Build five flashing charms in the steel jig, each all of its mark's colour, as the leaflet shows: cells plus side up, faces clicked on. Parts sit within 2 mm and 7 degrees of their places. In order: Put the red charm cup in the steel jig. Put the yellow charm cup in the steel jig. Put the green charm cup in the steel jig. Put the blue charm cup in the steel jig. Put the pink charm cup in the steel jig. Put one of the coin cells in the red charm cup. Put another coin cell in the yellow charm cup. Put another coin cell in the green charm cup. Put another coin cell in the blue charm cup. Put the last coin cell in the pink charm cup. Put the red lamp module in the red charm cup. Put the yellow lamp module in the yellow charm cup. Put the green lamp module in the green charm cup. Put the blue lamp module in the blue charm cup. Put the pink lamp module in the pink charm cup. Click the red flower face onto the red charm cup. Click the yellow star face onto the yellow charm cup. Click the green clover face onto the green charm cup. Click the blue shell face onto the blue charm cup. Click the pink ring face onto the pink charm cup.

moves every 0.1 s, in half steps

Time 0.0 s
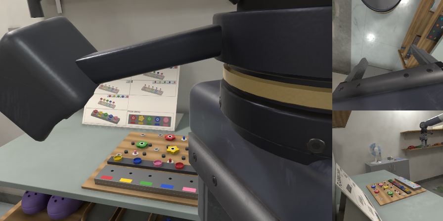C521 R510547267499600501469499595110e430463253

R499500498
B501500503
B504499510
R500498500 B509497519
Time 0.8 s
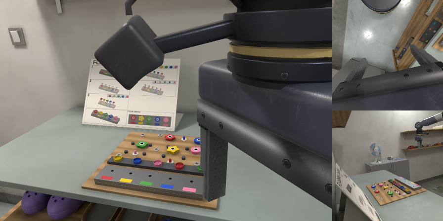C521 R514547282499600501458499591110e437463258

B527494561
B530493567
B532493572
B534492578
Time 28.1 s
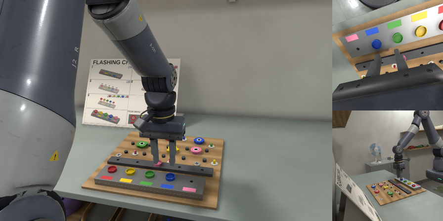C521 R491597387499600500404500526035e470474335

R473504561
R480508542
R491506520
hold
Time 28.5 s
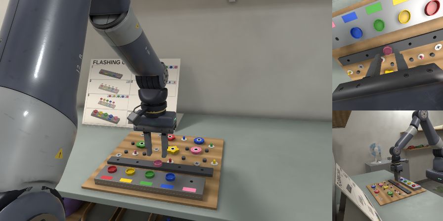C521 R486598397499600500404499526035e469478341

hold
R500500497
R500504497
R500520497
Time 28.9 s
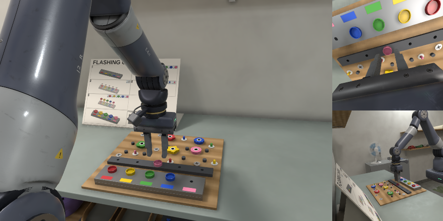C521 R486599397499600500404499526035e469478341

R500536497
R502534499
R502522499
R500508500
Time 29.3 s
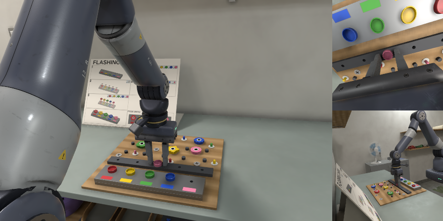C521 R487606397499600500404499527035e470481345

hold
hold
hold
R500498497500500500486
hold
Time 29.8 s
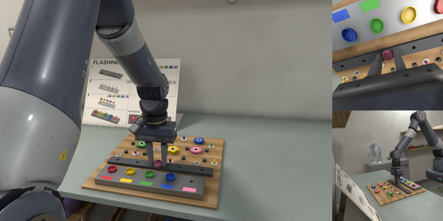C521 R486606397499600500404499527026e470481345

hold
hold
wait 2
R502488499
R503474497
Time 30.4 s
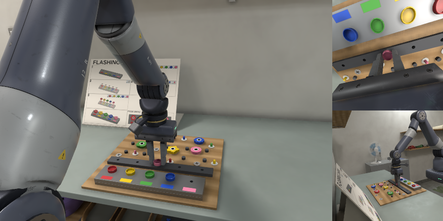C521 R487604397499600500404499527025e470481345

R508458491
R516452482
R532462463
R548476445
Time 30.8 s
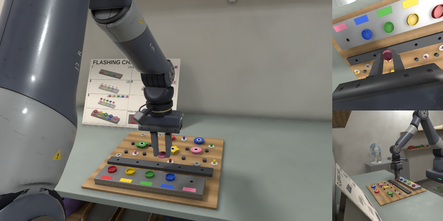C521 R492596392499600500404499526025e470476338

R558490435
R562498434
R557502437
R551504445
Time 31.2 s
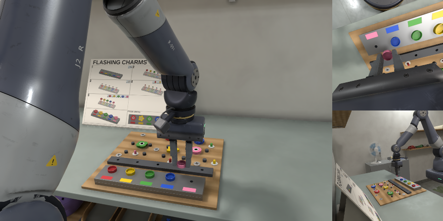C521 R504595378498600501404498526025e476473330

R537512460
R522516474
R510512487
hold
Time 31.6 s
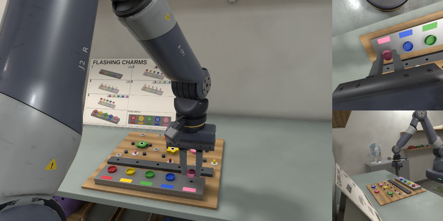C521 R509598373499600500404499526025e479473328

hold
hold
hold
R502510499
R502522499
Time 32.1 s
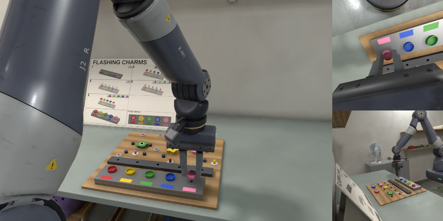C521 R509599373499600500404499526025e479473329

R500524500
R499520498
hold
R502502499
